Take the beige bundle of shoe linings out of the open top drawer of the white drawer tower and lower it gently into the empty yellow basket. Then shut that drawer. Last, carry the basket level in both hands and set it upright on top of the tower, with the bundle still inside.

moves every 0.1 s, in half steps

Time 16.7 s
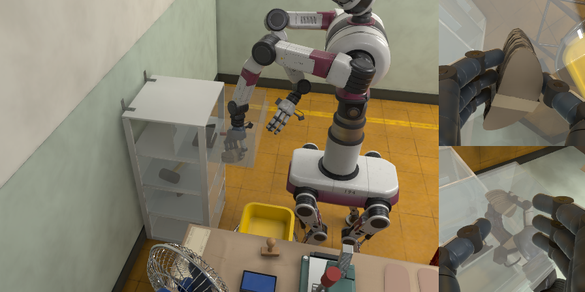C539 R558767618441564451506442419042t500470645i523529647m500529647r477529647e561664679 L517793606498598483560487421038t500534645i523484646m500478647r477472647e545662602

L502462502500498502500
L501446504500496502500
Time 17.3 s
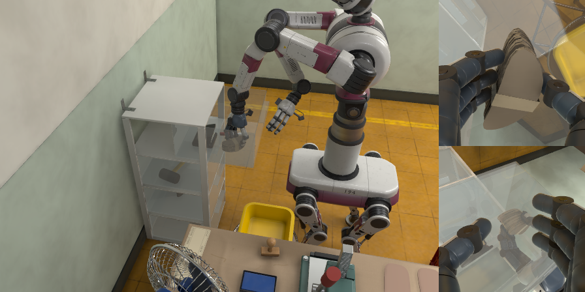C539 R558767618441564450506442419042t500470645i523529647m500529647r477529647e561664679 L518775608499599484566489426037t500534645i523484646m500478647r477472647e548646600

L507412518505480495500
L505408515505478495500
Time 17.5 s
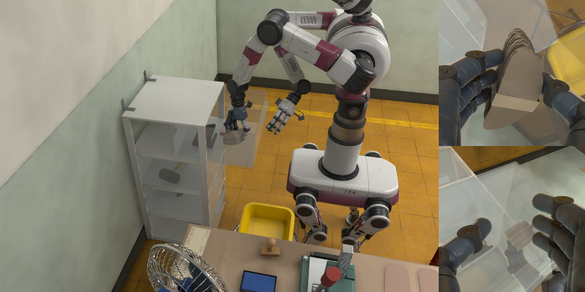C539 R558767618441564450506442419042t500470645i523529647m500529647r477529647e561664679 L519766610502599486571489430037t500534645i523484646m500478647r477472647e549638597

L503404513506476493500
L506398511506476493500
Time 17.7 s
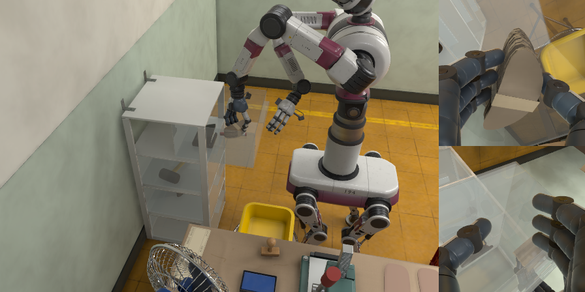C539 R558767618441564450506442419042t500470645i523529647m500529647r477529647e561664679 L519756611505599488576489436037t500534645i523484646m500478647r477472647e551631594

L507394506506476493500
L514396482503480495500
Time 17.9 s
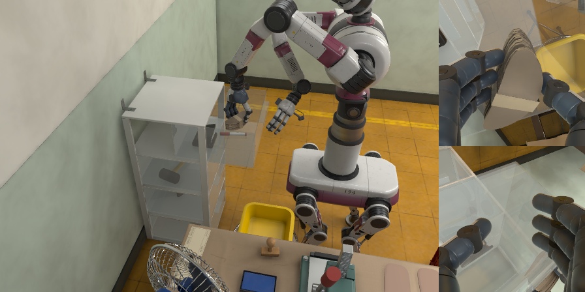C539 R558767618441564450506442419042t500470645i523529647m500529647r477529647e561664679 L520745612507599491581489442037t500534645i523484646m500478647r477472647e554623590

L521406455501486496500
L528422432498492498500
